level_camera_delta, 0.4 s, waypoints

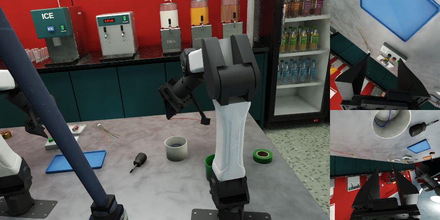R -8 379 846, -61 66 44, -58 0 -81, 38. L -449 407 855, 26 82 51, -88 42 -22, 75. Camera 527, -4 39 92, 100 9 0

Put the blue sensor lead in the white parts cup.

done
